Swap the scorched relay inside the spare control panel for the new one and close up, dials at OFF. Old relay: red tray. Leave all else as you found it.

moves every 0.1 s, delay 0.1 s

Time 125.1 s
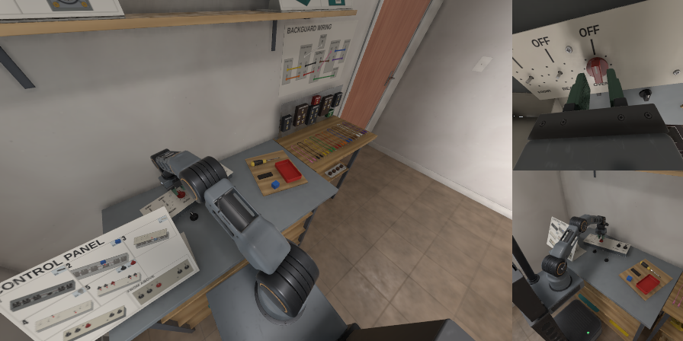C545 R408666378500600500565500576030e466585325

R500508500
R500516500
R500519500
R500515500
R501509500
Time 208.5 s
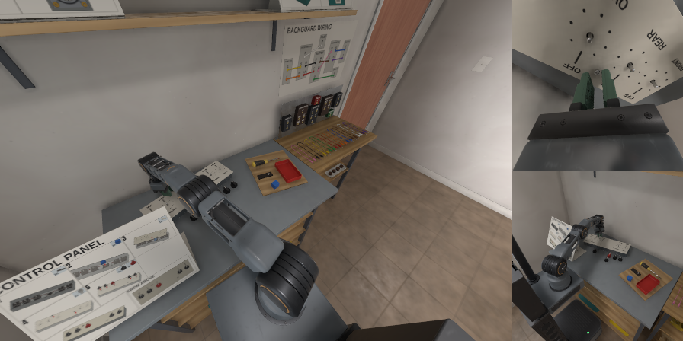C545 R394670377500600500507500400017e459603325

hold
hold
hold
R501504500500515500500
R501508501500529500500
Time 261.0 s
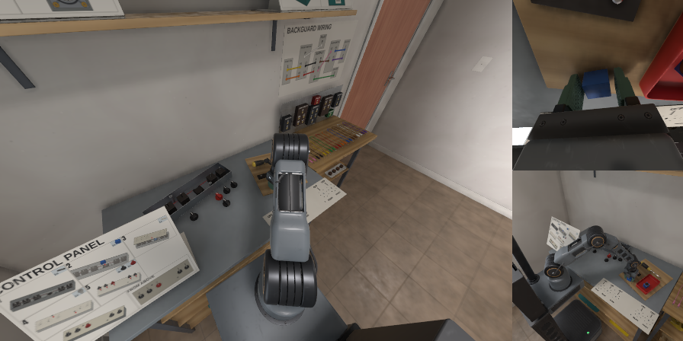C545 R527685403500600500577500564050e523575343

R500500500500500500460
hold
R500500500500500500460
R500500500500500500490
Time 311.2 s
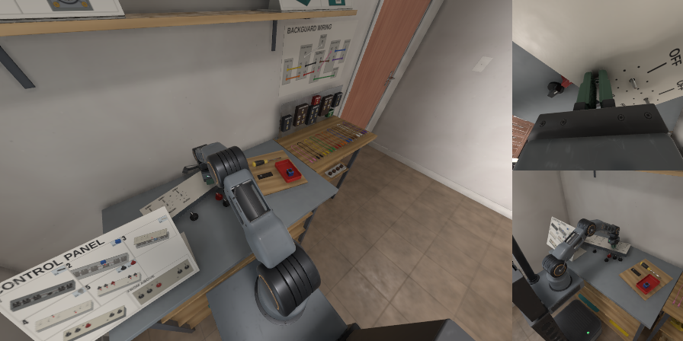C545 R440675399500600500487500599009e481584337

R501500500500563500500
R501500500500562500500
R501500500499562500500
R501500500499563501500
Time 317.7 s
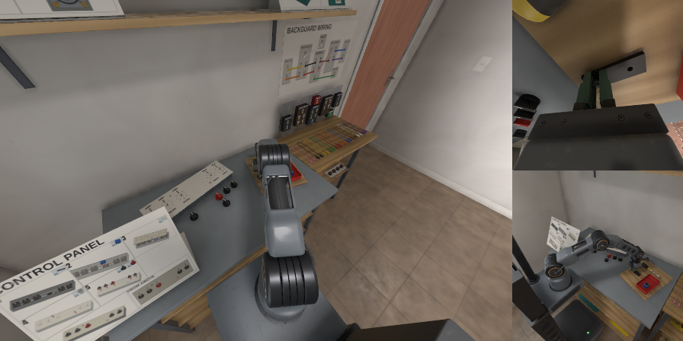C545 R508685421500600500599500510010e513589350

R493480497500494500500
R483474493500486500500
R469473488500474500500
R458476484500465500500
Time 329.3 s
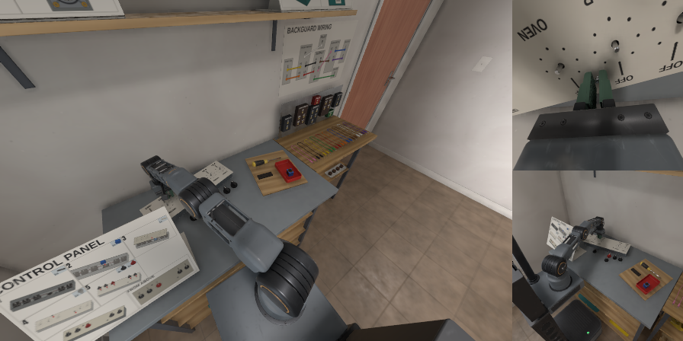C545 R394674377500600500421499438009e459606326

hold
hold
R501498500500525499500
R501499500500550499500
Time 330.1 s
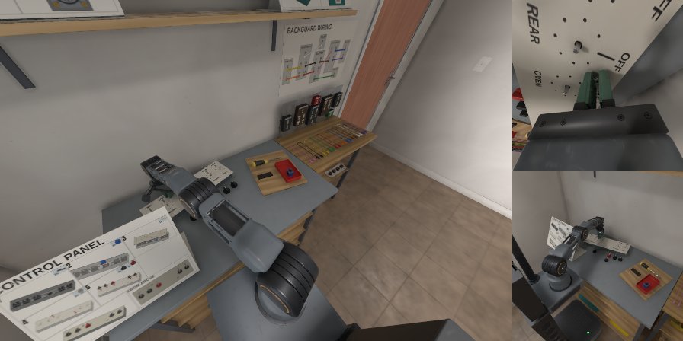C545 R394674377500600500406500534009e459607326

R500499500500563500500
R500499500500563500500
R500499501500562500500
R500499501499562500500
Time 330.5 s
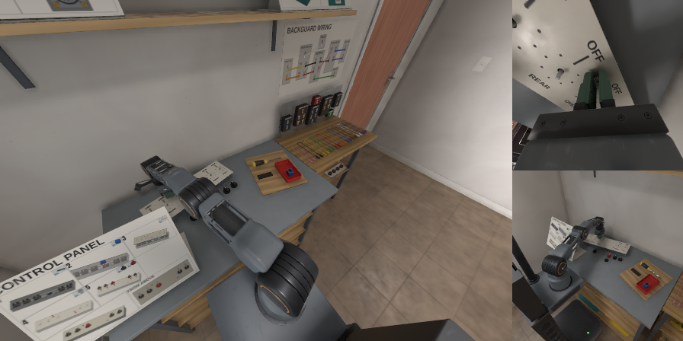C545 R394674377500600500467500595009e459606326

R499499501499562501500
R499499501500562501500
R499499501500563500500
R499499501500563500500
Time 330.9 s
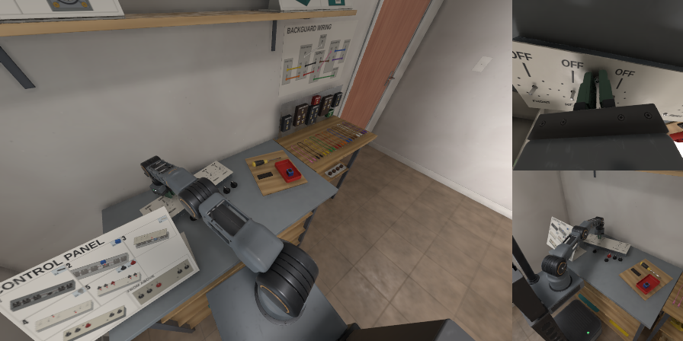C545 R394674377501600500563500578009e459606326

R499499501500563501500
R500499502500563501500
R500499502500562500500
R500499502500562500500
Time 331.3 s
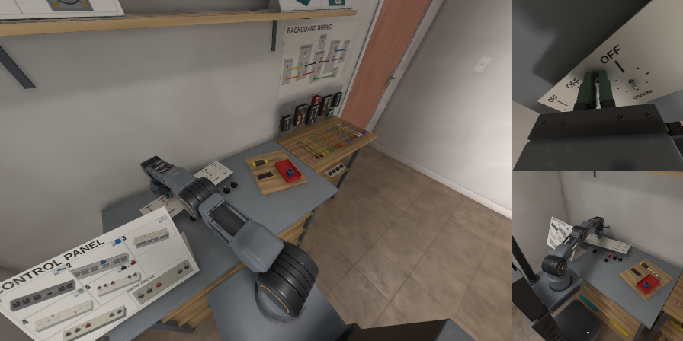C545 R394674377501600500600499500009e459606326

R500499502500562501500
R500499502500563501500
R500499502500563500500
R501499502500563500500
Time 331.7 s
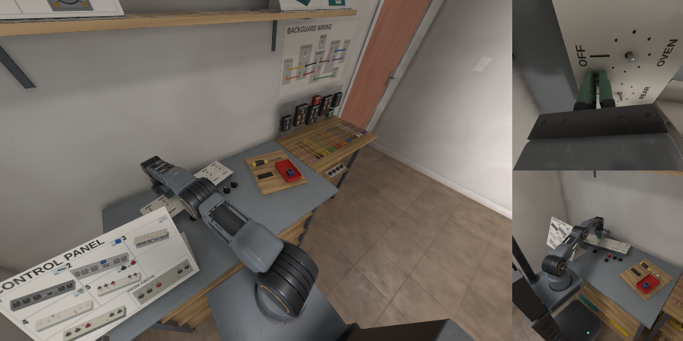C545 R394674377500600500562500422009e459606326

R501499501500563500500
R501499501500563500500
R501499501499562500500
R501499501499558500510
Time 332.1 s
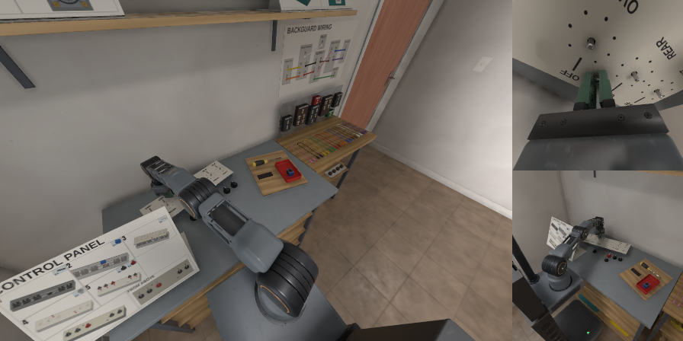C545 R394674377500600500489500401009e459606326

R501499501500538500508
hold
R501499501500502500500
R501499501500500500500
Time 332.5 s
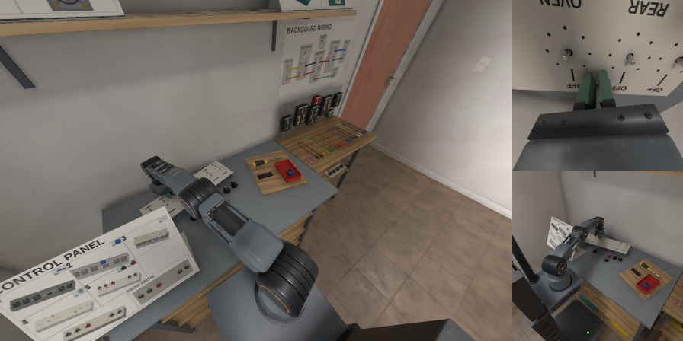C545 R394674378500600500456500410017e459606326

hold
hold
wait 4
R500501499
hold
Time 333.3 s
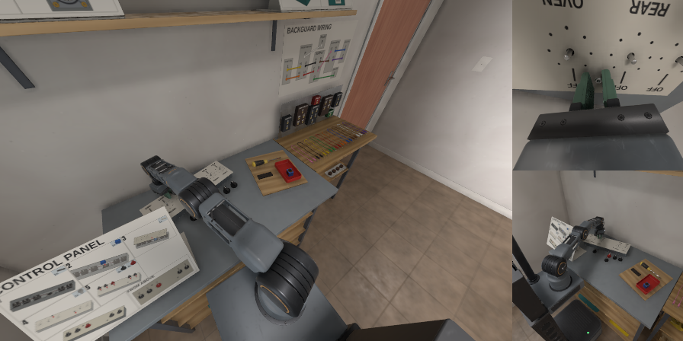C545 R394674377500600500456500410017e459606326

hold
hold
R500500500500475500500
R500500500500450500500
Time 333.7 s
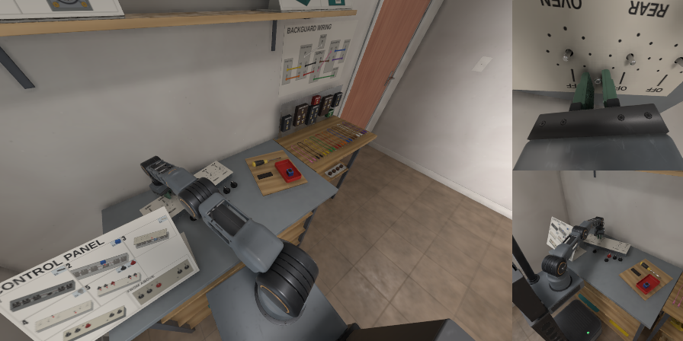C545 R394674377500600500468500405017e459606326

R500500500501438500500
R500499500501438500500
R500499500501437500500
R500500500500438500500
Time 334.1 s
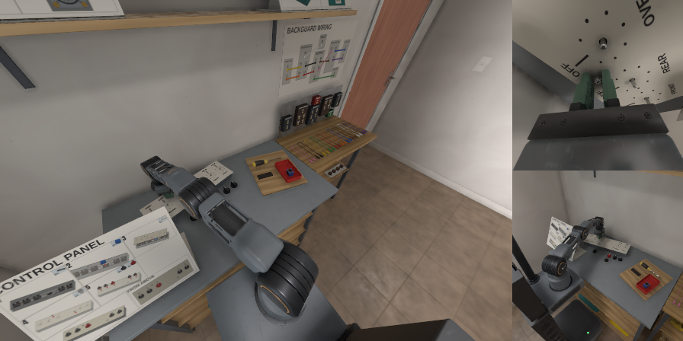C545 R394674377500600500553500415017e459606326

R500500500500438500500
R500500500501438500500
R500500500501437500500
R500500500501437500500
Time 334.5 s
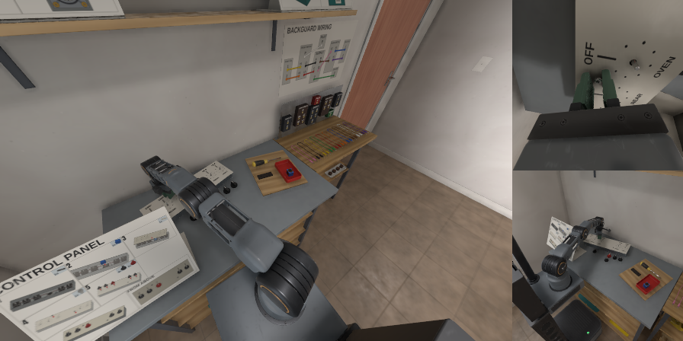C545 R394674377500600500599500489017e459606326

R501500500500438500500
R501500500501438499500
R500500500501438500500
R500500500501437500500
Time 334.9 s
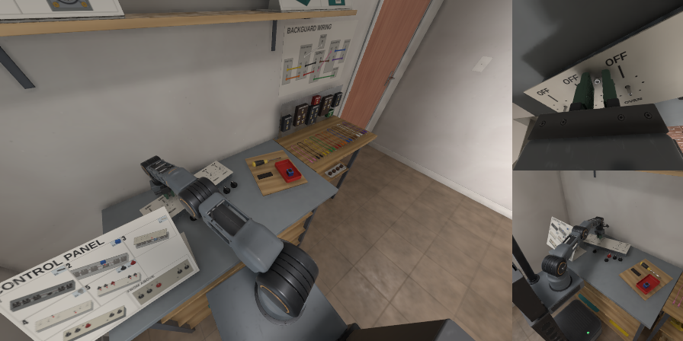C545 R394674377500600500571500570017e459606326

R500500501500437500500
R500500500501438500500
R500500500501438500500
R500499500501437500500
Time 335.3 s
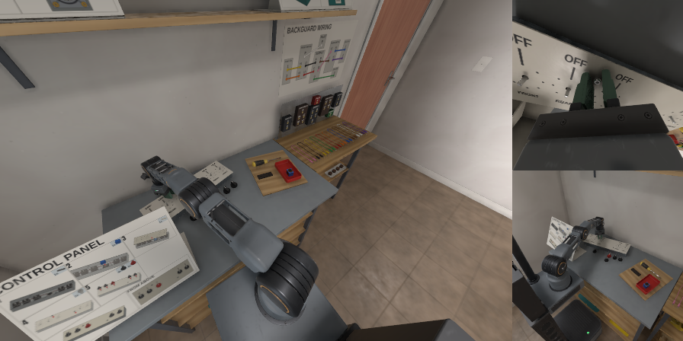C545 R394674377499600500489500599017e459606326

R500500500501438499500
R500500500501438499500
R500500500500437500500
R500500500500438500500
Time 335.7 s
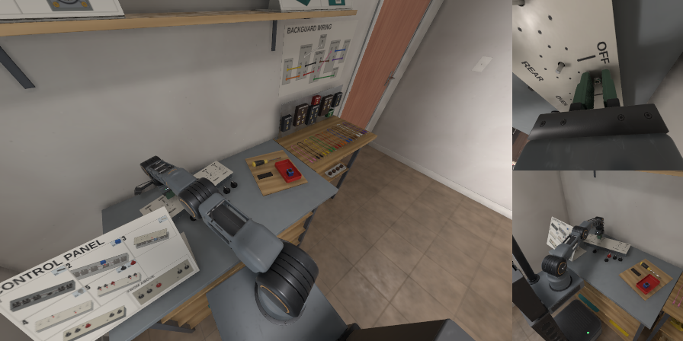C545 R394675377500600500410500543017e459607326

R500500500501438500500
R500499500501438500500
R500499500500438500500
R500500500500442500483
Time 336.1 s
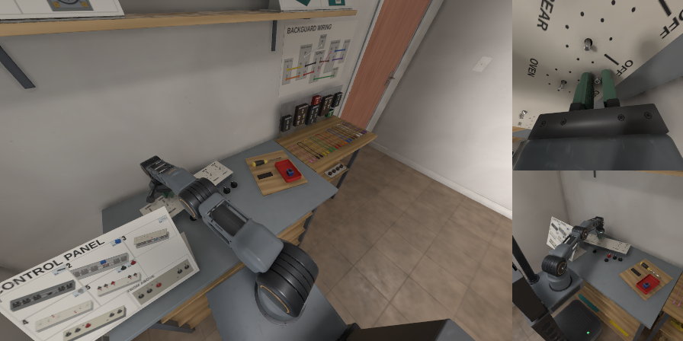C545 R394674377500600500405500467017e459607326

R500500500500462501500
hold
R500500501500498500500
hold
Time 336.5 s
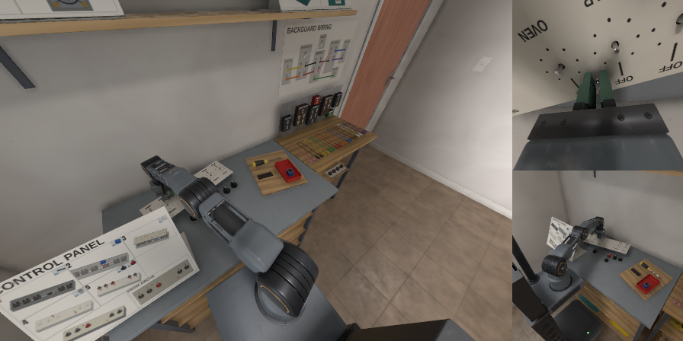C545 R394674377500600499421499438009e459606326

hold
hold
hold
R500500500500525500500
R500500500500550500500
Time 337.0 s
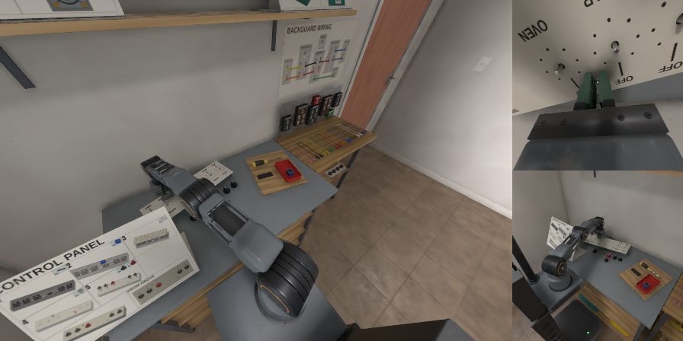C545 R394674377500600500414500448009e459607326

R500500500500561500500
R500500500500562500500
R500500500499563500500
R500500500499563500500
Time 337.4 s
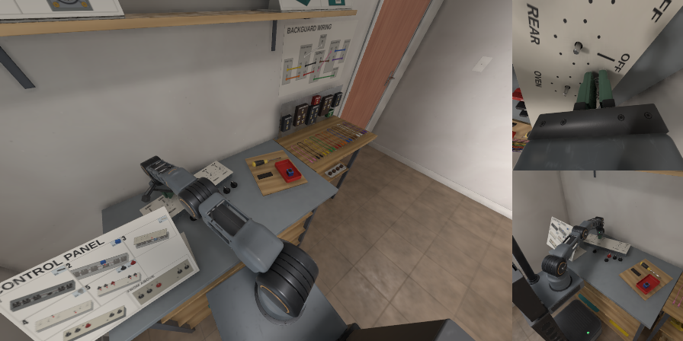C545 R394674377500600500410500544009e459606326

R500500500499562500500
R500500500500562500500
R500500500499563500500
R500500500499562500500
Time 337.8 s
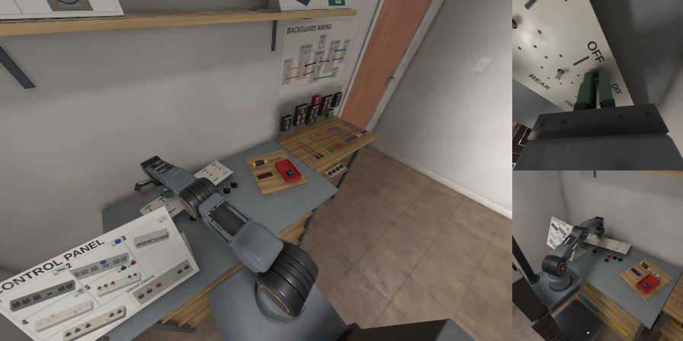C545 R394674377500600500468500595009e459606326

R500500500499562500500
R500500500500563500500
R500500501500562500500
R500500501499562500500
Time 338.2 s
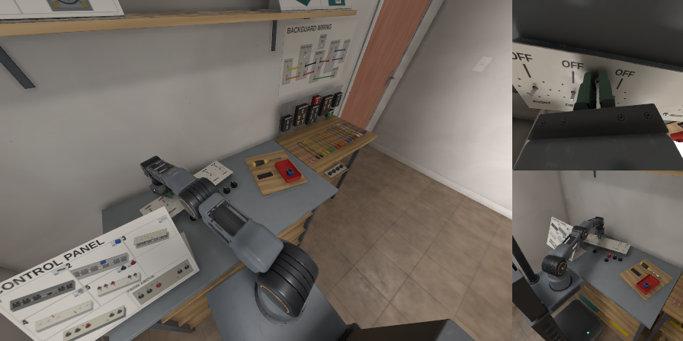C545 R394674377500600500554500584009e459606326

R500500501499562501500
R500500501500563501500
R500500501500563500500
R500500501499562500500
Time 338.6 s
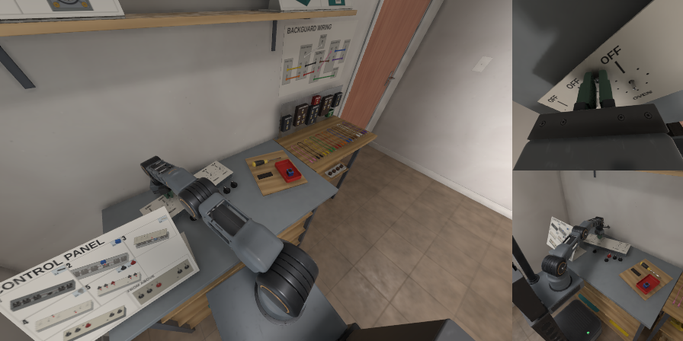C545 R394674377500600500599500511009e459606326

R500500500499563501500
R500500500500563501500
R500500500500563500500
R500500500499562500500
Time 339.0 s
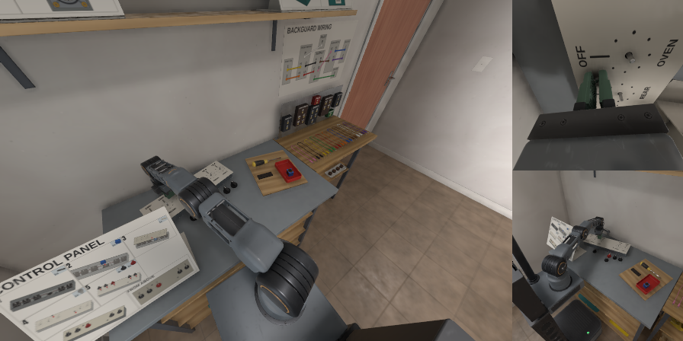C545 R394675377500600500570500429009e459606326

R500500500499562500500
R500500500499562500500
R500500500500562500500
R500500500500558500510
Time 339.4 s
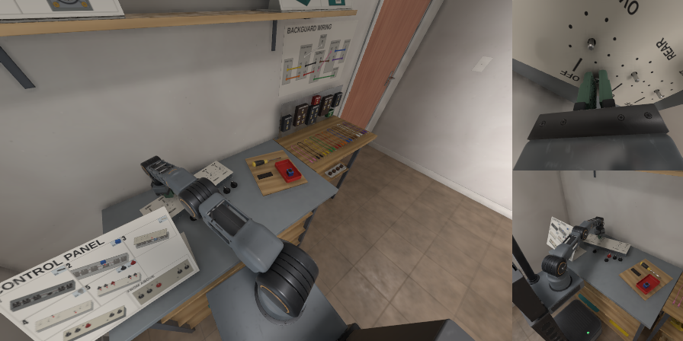C545 R394675377500600500489500401009e459606326

R500500501500538500508
hold
hold
hold
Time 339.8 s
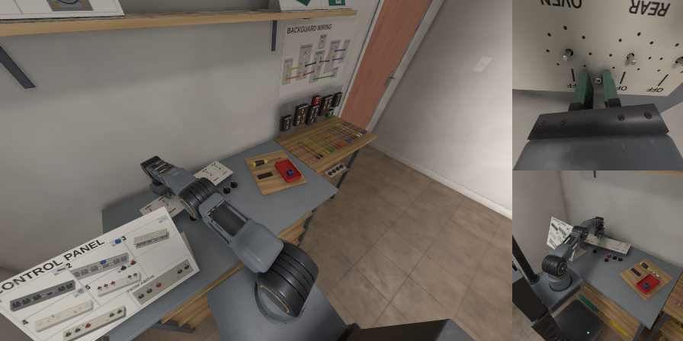C545 R394675377500600500457500410017e459606326

hold
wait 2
R500500500500476500500
R500500500500451500500
R500500500500439500500
